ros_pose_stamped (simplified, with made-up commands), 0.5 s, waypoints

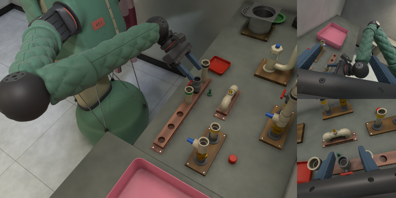R 676 -100 146, 77 -1 -64, -1 -100 0, 52. L 642 41 452, 12 -96 -26, -97 -17 18, 110. Base. Camera 954 -723 817, -40 49 -77, 83 56 -8
right_pose: {position: {x: 0.6763, y: -0.1004, z: 0.1459}, orientation: {x: 0.905, y: -0.003, z: 0.425, w: 0.004}}
right_gripper: {position: 0.0519}
left_pose: {position: {x: 0.6420, y: 0.0409, z: 0.4521}, orientation: {x: 0.643, y: -0.467, z: 0.414, w: 0.444}}
left_gripper: {position: 0.1100}
base: {forward: 0.0000, left: 0.0000, turn_left: 0.000}

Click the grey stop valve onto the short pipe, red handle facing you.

right_pose: {position: {x: 0.6802, y: -0.0801, z: 0.1229}, orientation: {x: 0.906, y: -0.002, z: 0.424, w: 0.000}}
left_pose: {position: {x: 0.6420, y: 0.0410, z: 0.4522}, orientation: {x: 0.644, y: -0.466, z: 0.412, w: 0.445}}
base: {forward: -0.0007, left: 0.0000, turn_left: 0.000}
